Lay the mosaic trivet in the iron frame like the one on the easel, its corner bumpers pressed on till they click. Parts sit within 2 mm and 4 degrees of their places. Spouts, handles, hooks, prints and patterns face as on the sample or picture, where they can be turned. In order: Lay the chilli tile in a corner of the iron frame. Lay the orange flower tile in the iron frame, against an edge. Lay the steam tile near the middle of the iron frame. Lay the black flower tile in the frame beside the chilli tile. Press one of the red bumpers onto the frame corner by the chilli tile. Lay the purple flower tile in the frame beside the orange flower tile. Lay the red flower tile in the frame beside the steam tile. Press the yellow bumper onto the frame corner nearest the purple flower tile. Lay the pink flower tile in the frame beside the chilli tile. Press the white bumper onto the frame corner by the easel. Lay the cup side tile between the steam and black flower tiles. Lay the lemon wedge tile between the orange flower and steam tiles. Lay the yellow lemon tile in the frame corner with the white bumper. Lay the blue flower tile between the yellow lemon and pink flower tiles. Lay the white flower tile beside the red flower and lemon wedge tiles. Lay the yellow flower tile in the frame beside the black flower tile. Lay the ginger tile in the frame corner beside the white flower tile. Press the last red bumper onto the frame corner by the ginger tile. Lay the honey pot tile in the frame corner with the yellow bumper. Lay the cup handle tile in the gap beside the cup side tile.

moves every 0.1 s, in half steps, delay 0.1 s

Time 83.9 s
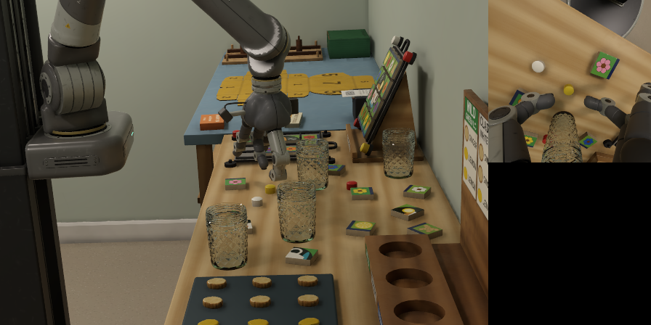C517 R507631649499600505470495595048t500463658i530623658m500535660r470624657e431500654

hold
hold
R501506502498502501500t500504499m500496500
R501516502t500505499m500495500
R501528502m500495500
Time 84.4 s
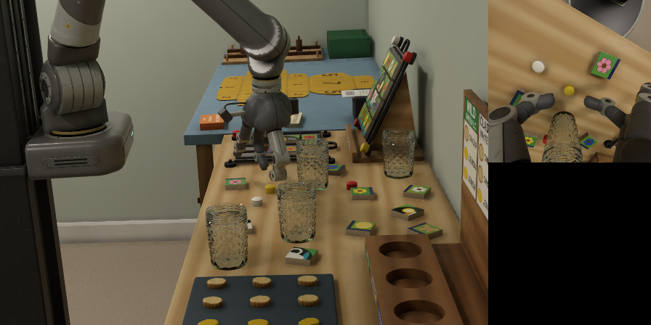C517 R507632649498600504471495596045t500464658i530623658m500533660r470624657e433500654

R500534500t500504500m500495500
R500528500t500503499i500501499m500497499
R500520500t500510497i500498501m500487495r500496504
R500510500t500501500i500501499m500497500r500500501
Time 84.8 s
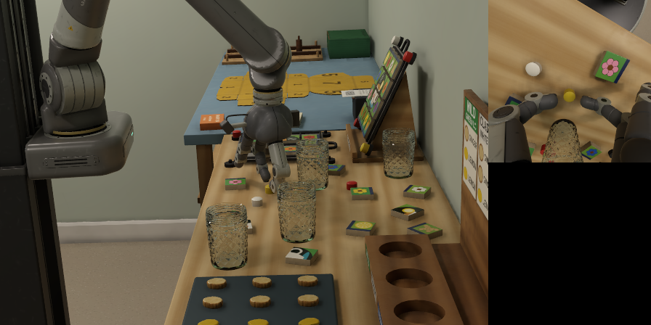C517 R507638649498600504471495596035t500469657i530623659m500527659r470624657e436503652

Rt500507498i500500499m500489496r500496504
Rt500498502i500505496m500505503r500502498
Rr500502498
Rt500502501m500499503
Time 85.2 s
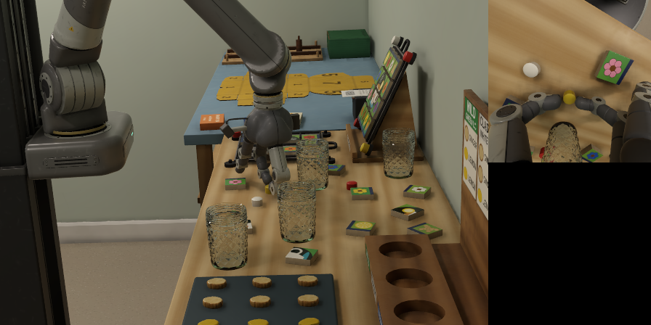C517 R507639649498600504471495596025t500473657i530620661m500522658r470622659e436503651

Rt500506500m500496501
Rm500495500
Rt500505500i500502498m500495500
Rm500495500
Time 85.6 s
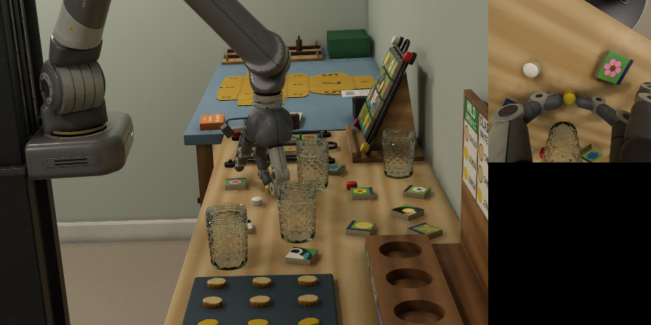C517 R507639649498600504471495596018t500477658i530623659m500519660r470622659e436503651

Rt500503500m500495500
Rt500501498i500501499m500495497r500501499
Rt500501498i500499500r500499500
Rt500503498i500499501m500494497r500499501
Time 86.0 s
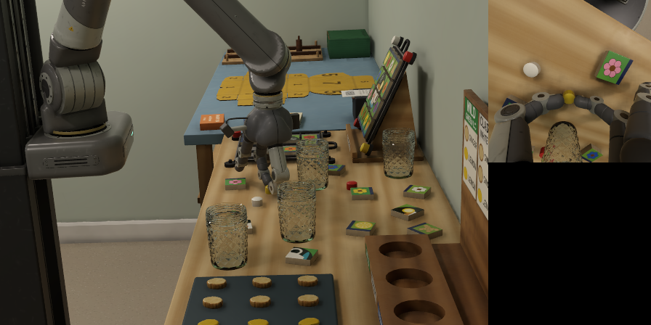C517 R507639649498600504471495596014t500478658i530621660m500516660r470621660e436503652

hold
Rt500504499i500501499r500501499
Ri500499500m500494498r500499501
hold
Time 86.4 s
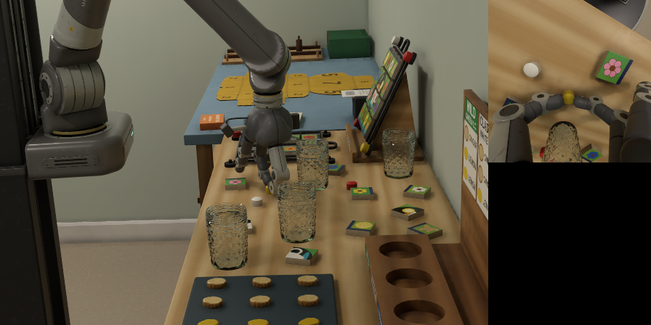C517 R507639649498600504471495596014t500478657i530619662m500516659r470619662e436503652

Rt500505498i500495504m500492497r500497502
Rt500506498i500493505r500497502
Rt500506497i500492506m500491496r500498502
R500500500m500490495r500495504
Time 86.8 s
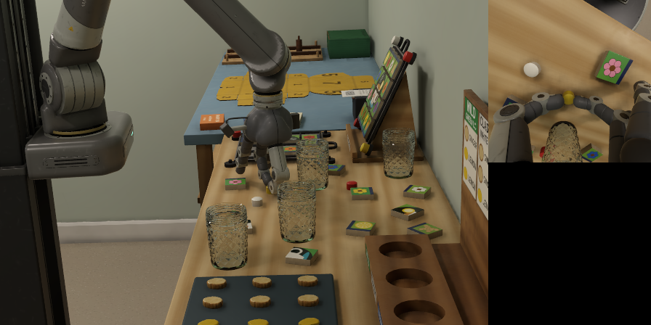C517 R507639649498600504471496596014t500479658i530613666m500516660r470616664e436503652

R498488501t500507497i500495503m500489495r500494504
R496470506t500508496m500488494r500497502
R489454529i500497502m500487494r500498501
R478450555t500509496i500496502m500486493r500496502
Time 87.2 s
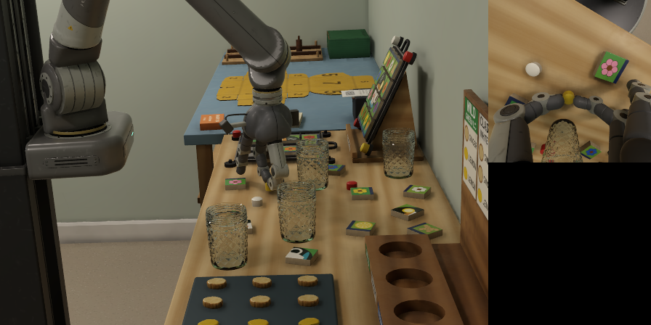C517 R506634650498600504471495596014t500479658i530607670m500516660r470611668e432499656

R468460575
R462474587500498500500t500510495i500496502m500485492r500494504
R460486594i500496502m500484491r500493504
R459494597503498501500t500511494i500495502m500483491
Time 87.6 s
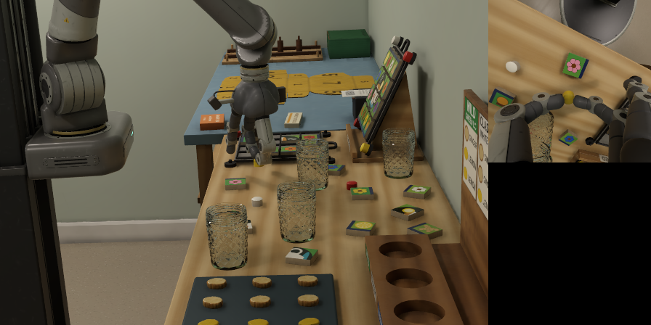C517 R499627668499600504470496595014t500479658i530603672m500516660r470605671e424493670

R459498597503498501500i500495502m500483490r500496502
R460502594i500496502r500495502
R461512591503498501500
R464522582503496501500i500498501r500495502
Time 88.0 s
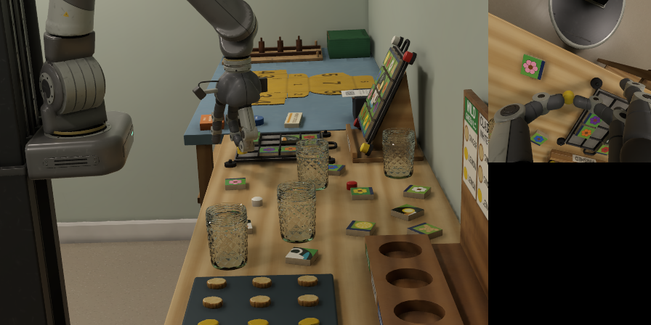C517 R490627689499600504469496595014t500479658i530597675m500516660r470598675e418491681

R478528554
R490528526
R498518510
hold
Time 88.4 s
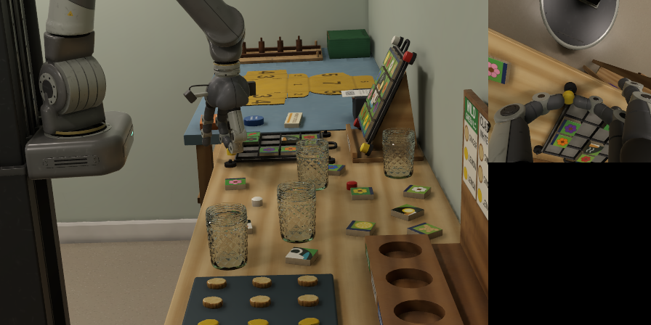C517 R486633699498600505468495594014t500479658i530595676m500516660r470595676e421491680

hold
hold
hold
hold
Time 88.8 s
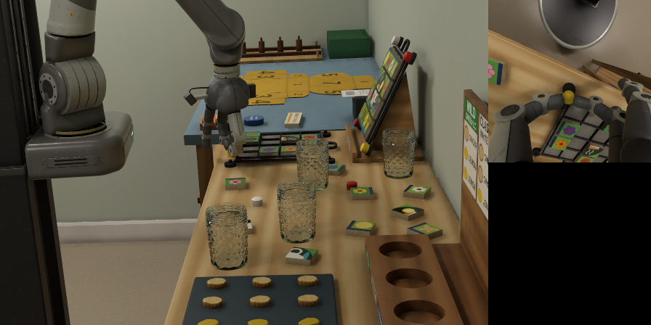C517 R486632699498600505468495594014t500479658i530595676m500516660r470595676e421491680

hold
R498504501
R496510502
R496516502
R498518501
